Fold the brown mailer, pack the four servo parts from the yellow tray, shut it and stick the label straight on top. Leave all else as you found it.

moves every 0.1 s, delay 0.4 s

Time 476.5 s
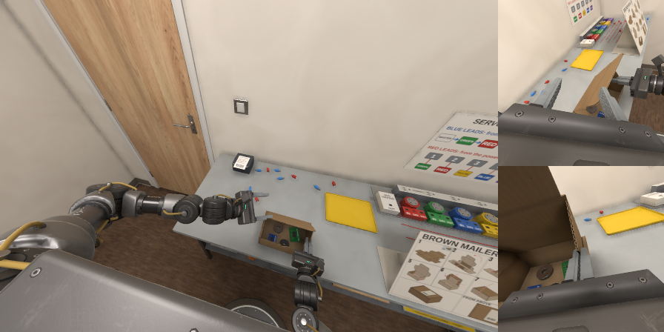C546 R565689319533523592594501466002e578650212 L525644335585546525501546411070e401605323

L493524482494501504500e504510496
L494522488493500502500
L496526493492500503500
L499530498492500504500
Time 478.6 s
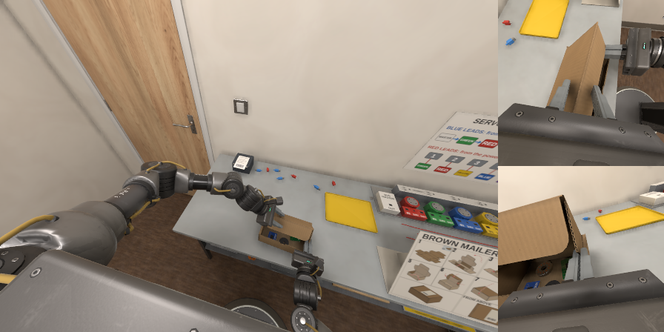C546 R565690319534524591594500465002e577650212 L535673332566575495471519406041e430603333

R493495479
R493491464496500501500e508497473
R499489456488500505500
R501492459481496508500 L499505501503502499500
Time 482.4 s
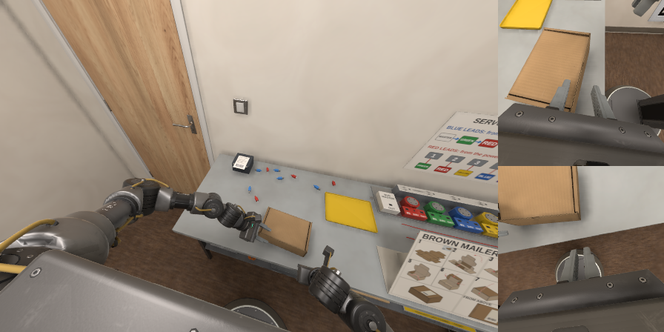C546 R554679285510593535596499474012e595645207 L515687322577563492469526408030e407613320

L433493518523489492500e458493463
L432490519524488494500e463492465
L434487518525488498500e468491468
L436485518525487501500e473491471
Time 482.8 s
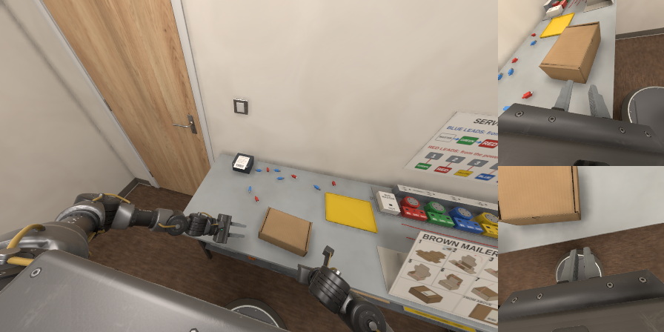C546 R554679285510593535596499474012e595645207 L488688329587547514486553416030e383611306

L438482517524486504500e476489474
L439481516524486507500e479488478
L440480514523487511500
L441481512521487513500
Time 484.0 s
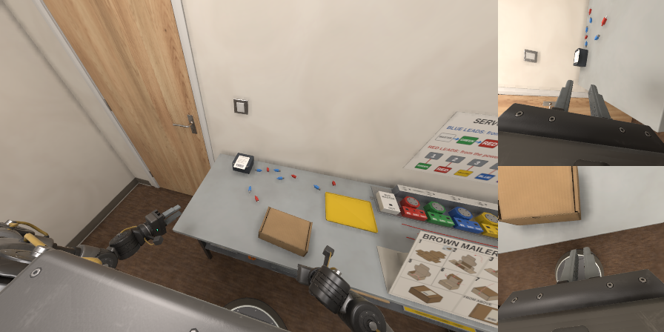C546 R554679285510593535596499474012e595645207 L422670346559524577486597481030e358597282

hold
L500499499
hold
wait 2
B504500497
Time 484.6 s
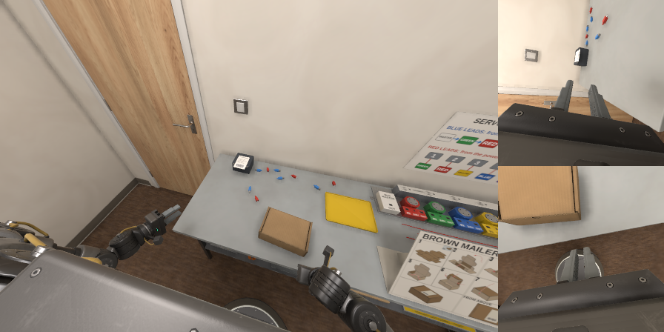C546 R554679285510593535596499474012e595645207 L422670346559524577486597481030e358598281

B515500488
B531499474
R502502503 L502502505 B545498458
B554497448
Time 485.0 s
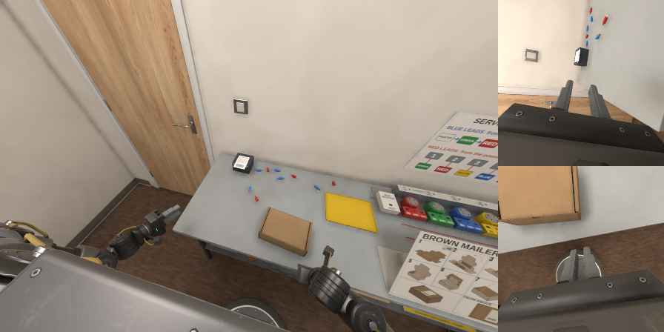C546 R554679286510593535596499474012e595645208 L422670346559524577486597481030e358598282

L504502506 B556496448
B552496452
B542497462
B527498476
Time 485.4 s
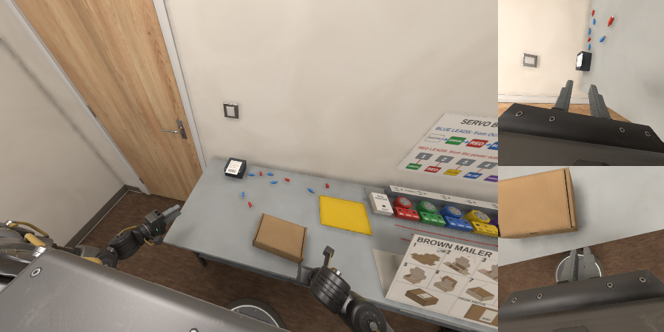C546 R554679285511593535596499474012e596645207 L422670346559524577486597481030e358598282

L498498495
R498498497 L497499495
R498498497501500500500
L499499498
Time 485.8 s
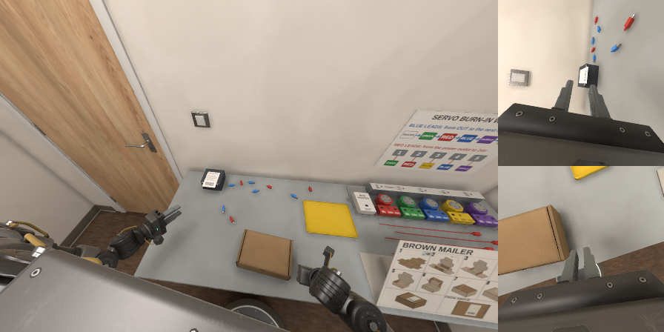C546 R554679285510593535596499474012e594645205 L422670345559524577486597480030e356597277

hold
hold
hold
hold
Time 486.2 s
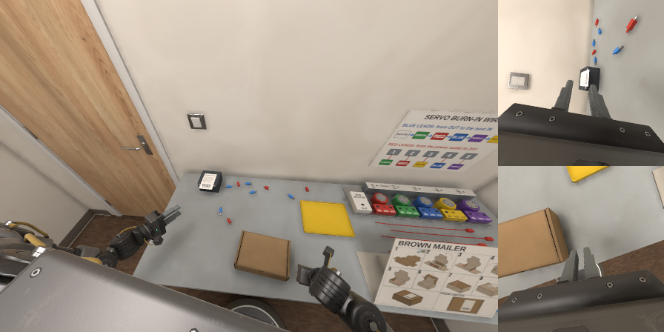C546 R554679286510593535596499474012e596645208 L422670346559524577486597481030e358598283

hold
hold
L493505528 B500500500
L487512554
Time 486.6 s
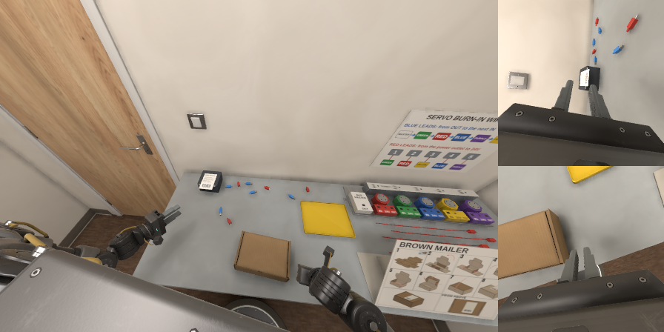C546 R554679285510593535596499474012e595645207 L422670345559524577486597481030e358598281

L490520567
L500528562
L515536555
L524539545
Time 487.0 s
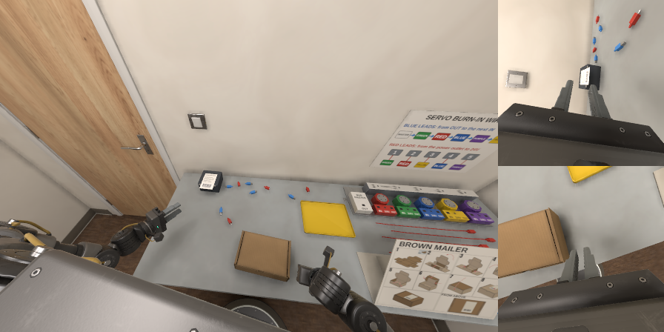C546 R554679286510593535596500474012e595645207 L419672356559524577486597481030e360600285

L520527526
L508511510
L500502500
L499500498500500501500
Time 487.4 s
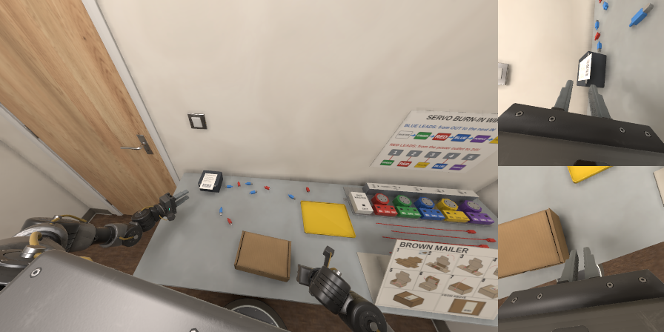C546 R554679285510593535596499474012e596645207 L423684377559523577486597481030e371611291

hold
hold
hold
hold
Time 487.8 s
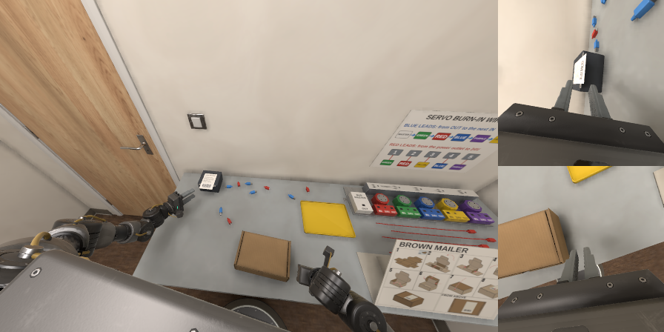C546 R554679285510593535596499474012e596645207 L426689381559524577486597481030e380618294

L514507520500500500494
L527514537
L530513538
L520508526499499501476
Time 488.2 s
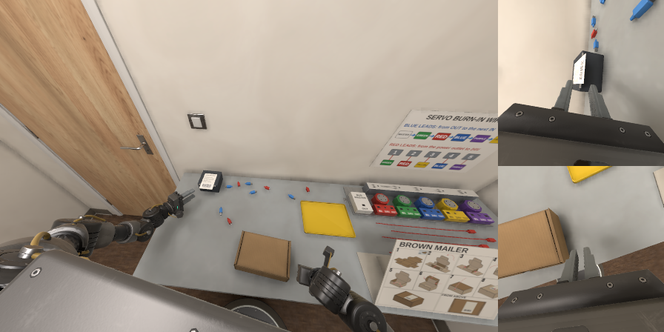C546 R554679285510593535596500474012e595645207 L426689381559524577485597481030e380618294

L509503512
hold
hold
hold
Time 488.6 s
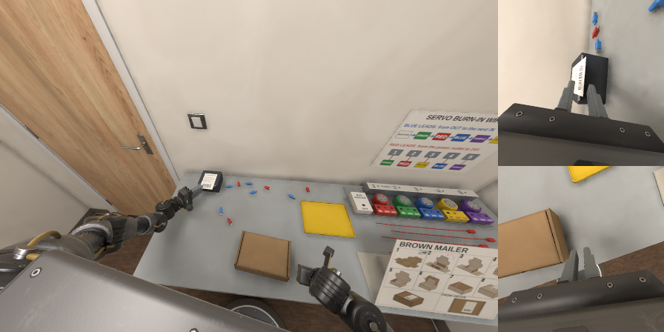C546 R554679285510593535596499474012e595645207 L435693393559524577485597481018e393624299

L499504499
L499504499499500501500
hold
hold
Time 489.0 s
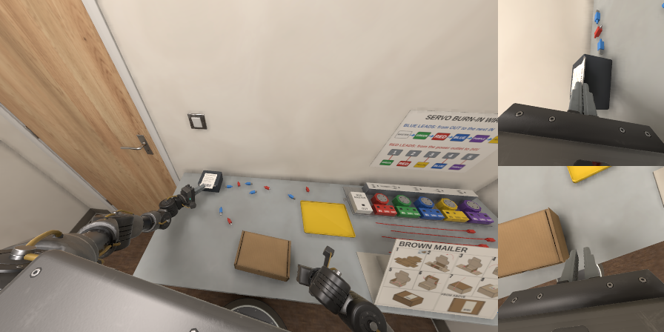C546 R554679285510593535596499474012e596645207 L437693395559524578486597481001e397625302

L499494500
L499483502
L499467504e465468509
L501456505e464462511
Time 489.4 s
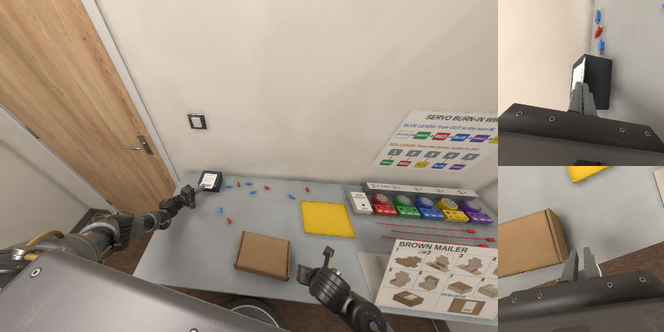C546 R554679285510593535596500474012e595645207 L436693395559523578486597481001e398626302

L501449507
L504449505
L516464485501501499500
L531482463502502498500
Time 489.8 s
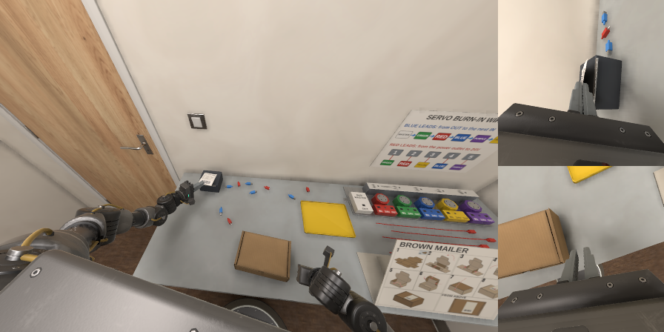C546 R554679285510593535596499474012e596645207 L436684396558525578485597480000e389619303

L539497449502502497500
L540501447502502497500
L539504447502502497500e504515489
L540504448502502497500
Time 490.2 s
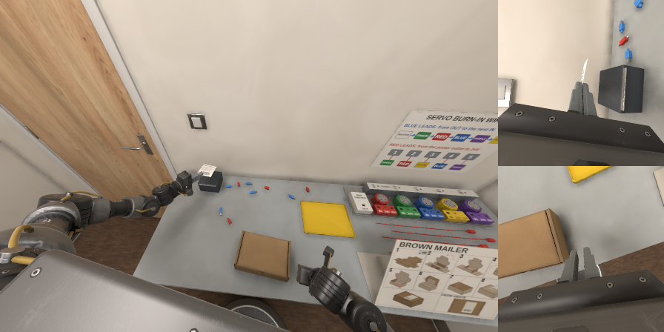C546 R554679285510593535596499474012e596645207 L443666391559523577486597481000e375604303

L539504449502502497500
L539505448502502497500
L539505447502502497500
L540504447502502497500
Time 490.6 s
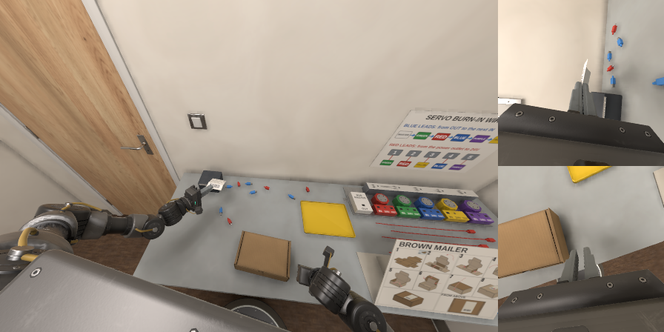C546 R554679285510593535596499474012e596645207 L459667369562519576489598484000e376610298

L540504448502502497500e522530483
L540504449502502497500
L540504449502502498500
L539504448502501498500
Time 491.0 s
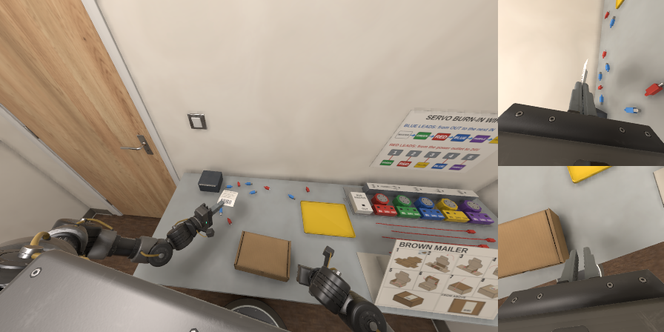C546 R554679285510593535596499474012e596645207 L474669347564515575492599487000e381621291

L539504447502501497500
L536504451502502497500e531525474
L523502470
L510501488
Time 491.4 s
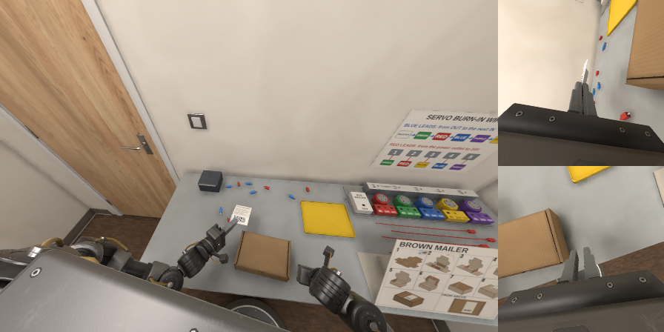C546 R554679285510593535596499474012e595645207 L490671326566511574495599489000e392633281

hold
hold
hold
hold
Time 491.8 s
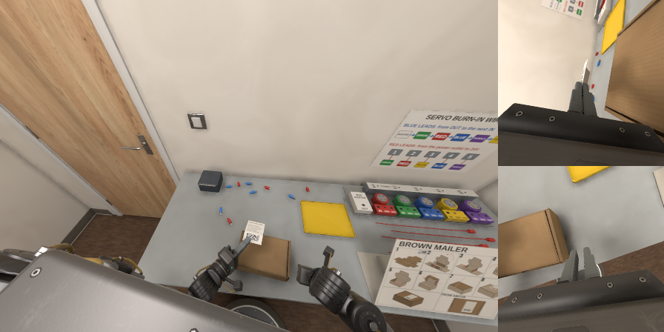C546 R554679286510593535596500474012e595645208 L500671313568508573498600491000e399640275

R490501517500491500488 L510503486501500500500
R479502534500482500500 L519507473
R472502543501478500500 L524509465
R472501543501478500500 L521510468
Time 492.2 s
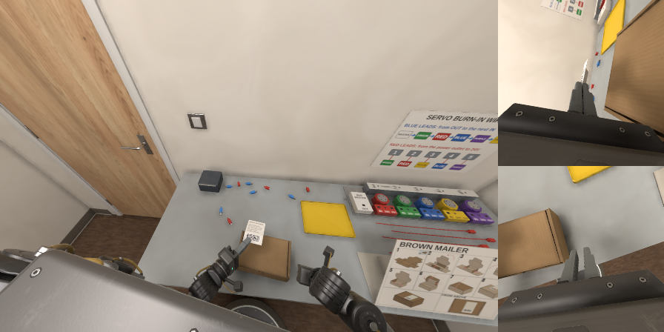C546 R554679285510593535596499474012e596645207 L500672312568508573498600491000e400640274

R472501543501478500500 L514522479
R472502540501479501500 L505533493499500501500
R464505532501486500500 L501536500497500502500e513504495
R456508521 L500531501496500503500
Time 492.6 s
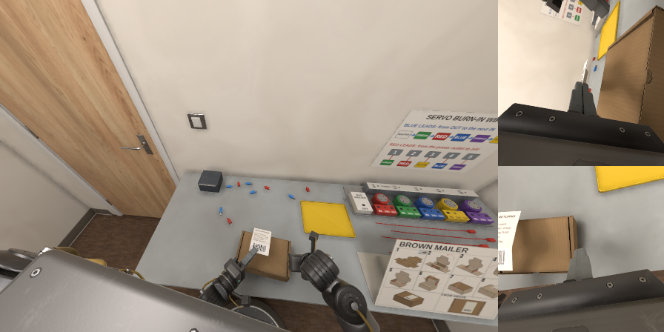C546 R544680301500593537600500502000e577650214 L509675300568507573498600492000e408645264

R455510514 L500518500
R457511511
R471514507500500501500 L500501499
R488517503
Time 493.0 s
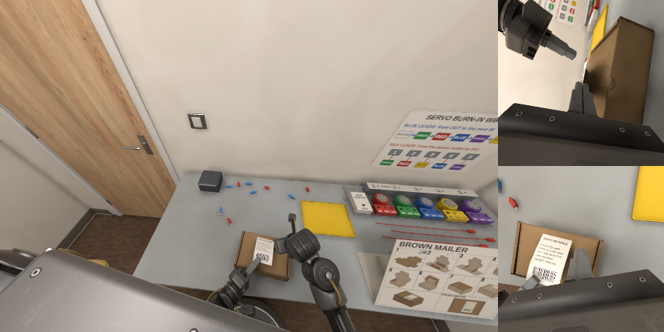C546 R530682314492593537598499521000e567650226 L510688298568511573496599489000e415647261

R498513501
hold
hold
R500500499
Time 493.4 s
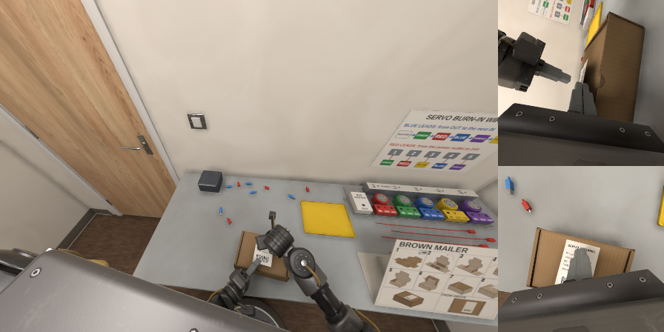C546 R518688318492593537598500521000e569649236 L510690298567512573495599488000e415648260

R499501499
R499509499
R500516500
R501513500
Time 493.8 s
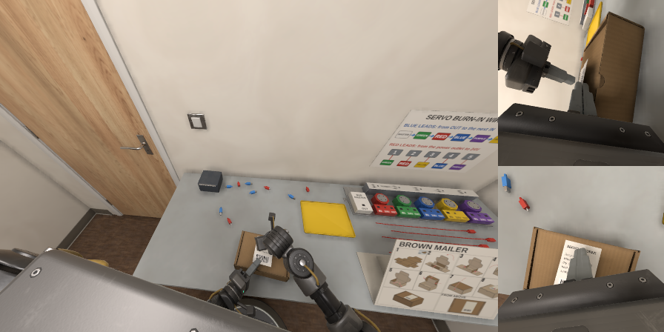C546 R518689318492593537598500521000e568649236 L510690298567512573495599488000e414648260

L500499500500500500512
L500498500
L500497500
hold
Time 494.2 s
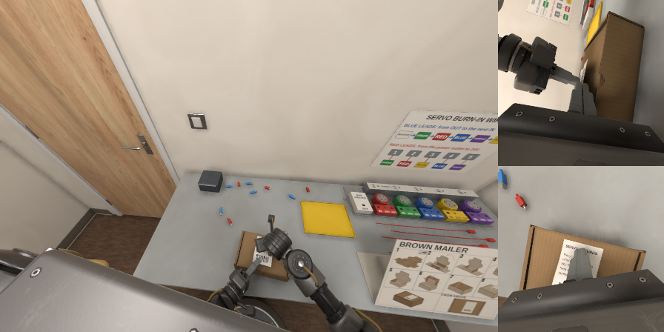C546 R518693318492593537598500521000e570648237 L510690298567512573495599488000e414648261

L499499499
L494499493
L487498485
L479496477
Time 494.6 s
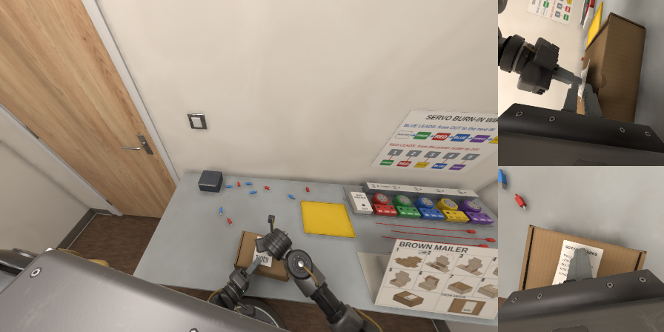C546 R518693318492592537598500521000e570649237 L510689298567512573495599488012e414648261

R500501499 L473493471e474493479
R499495495 L467484464500500500500e465488471
R498490489 L465477462e461484469
R496491480 L476481474e473488479
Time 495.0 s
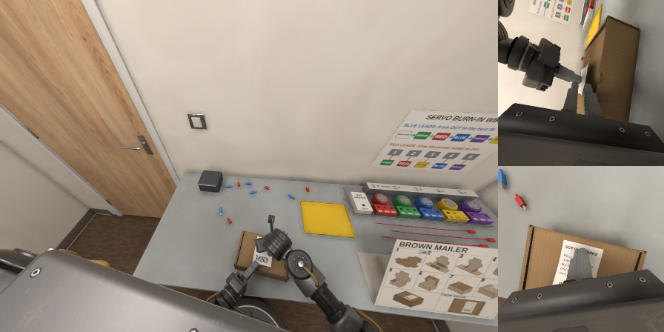C546 R517693318492592537598500521000e570649237 L505688293567512573495599488012e410647258

R495499475 L490491489
R496508482
R500513494
R500510500
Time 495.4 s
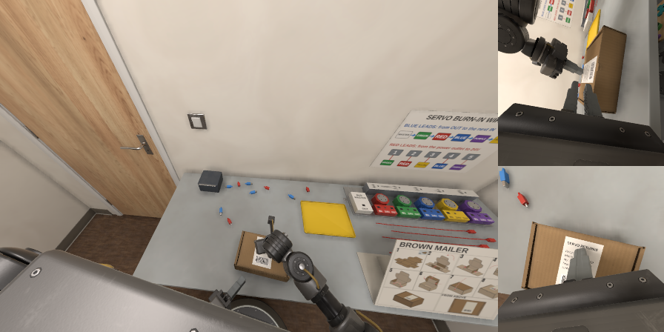C546 R517690314492593537598500521000e572649235 L493681279567513573494599488012e396641247

R499503499
R498495493
R497489486
R495490479
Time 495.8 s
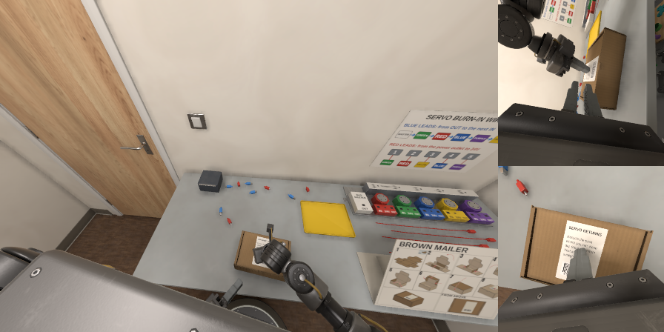C546 R515693309492592537598500521000e575648234 L492681279567512573494599488012e395641246

R494499475
R497509482
R499514493
R500511499
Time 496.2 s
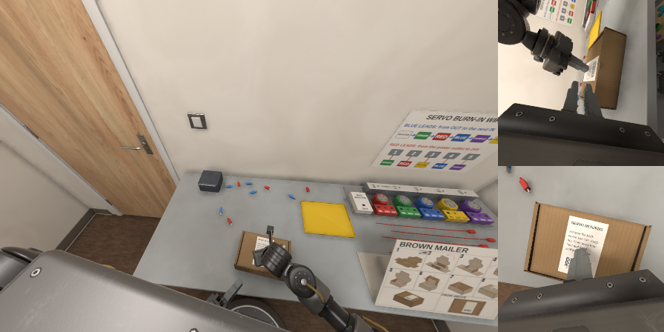C546 R514690304492593537598500521000e577648233 L492681279567512573495599488012e396641246

hold
hold
R511484485499500500540 L489491493500500500538
R522465470499500500540 L479483487
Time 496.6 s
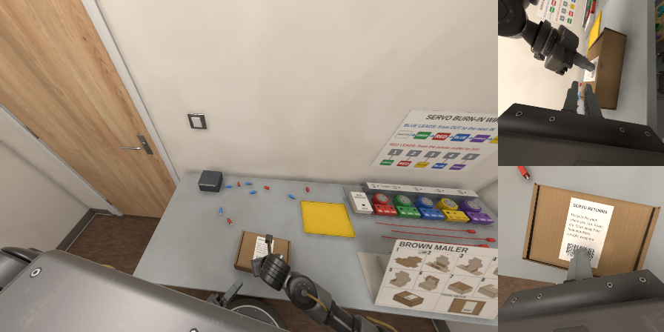C546 R514694299492592537598500521000e581647234 L492681279567512573495599488012e396641247

R529453462500500500540 L482485488
R528454463500500500540
R518471477
R508489493
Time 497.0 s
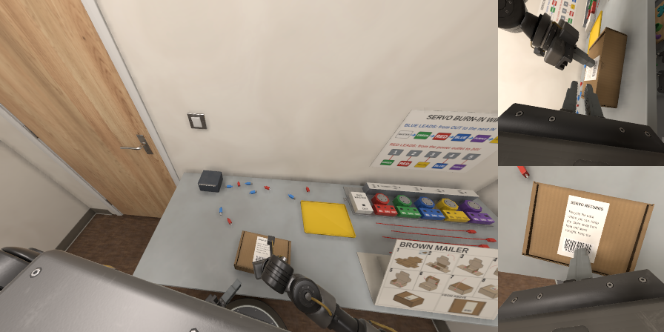C546 R516689295492593537598500521003e583647231 L489678277567513573495599488022e394640245

hold
hold
hold
R500500499
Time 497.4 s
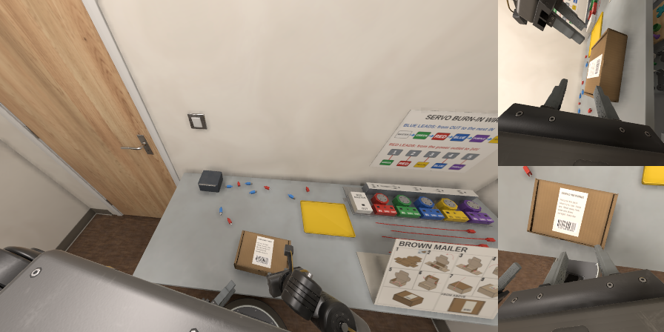C546 R525675284491593537598501521050e591646223 L486676276567512573494599488050e389638246

L501500499
hold
L500500500
hold
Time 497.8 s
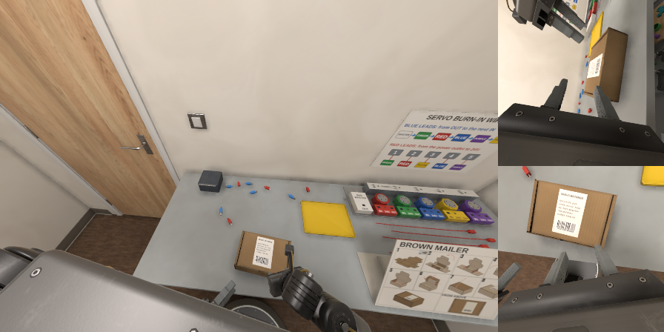C546 R526675284492593536598500521050e592646222 L486676275567512573495599488050e390638245

hold
L500500499
hold
hold
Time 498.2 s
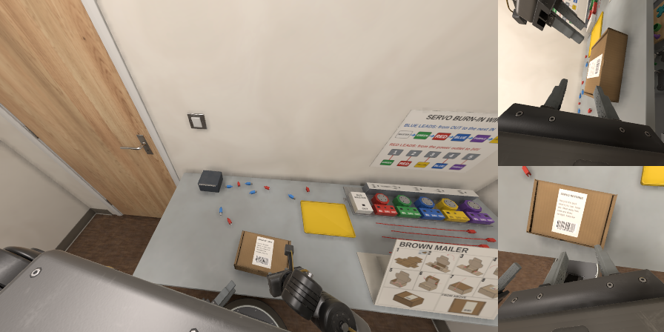C546 R525675284492593536598500521050e592646222 L486676275567512573495599488050e390638245

hold
hold
hold
hold
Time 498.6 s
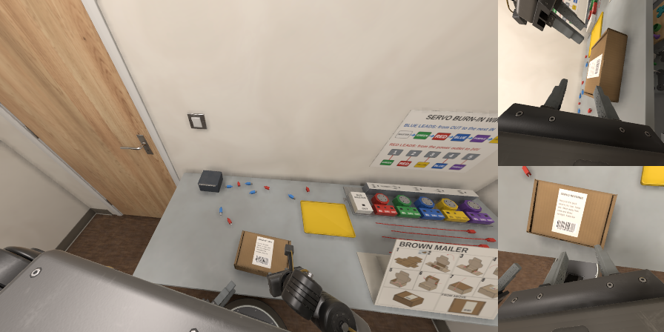C546 R525675284492593536598500521050e591646222 L486676275567512573495599488050e390638245

hold
hold
hold
hold
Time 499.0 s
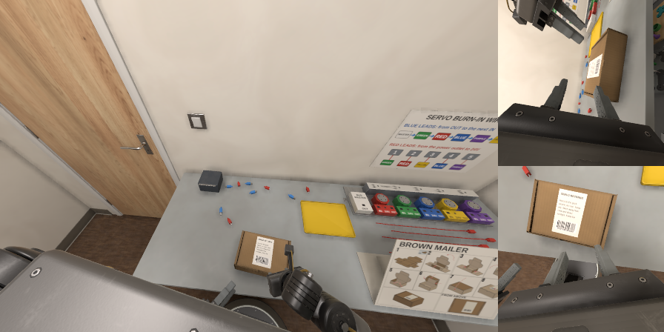C546 R525675284492593536598500521050e591646222 L486676275567512573495599488050e390638245

hold
hold
hold
hold
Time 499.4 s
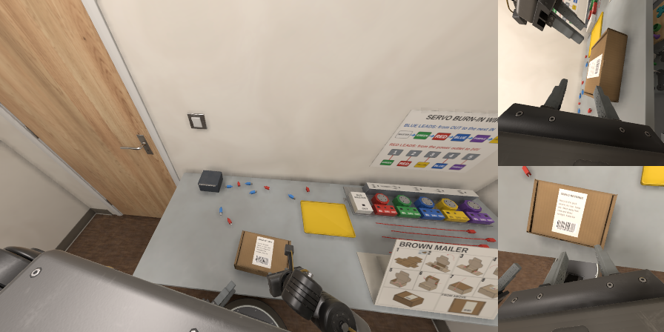C546 R525675284492593536598500521050e591646222 L486676275567512573495599488050e390638245

done
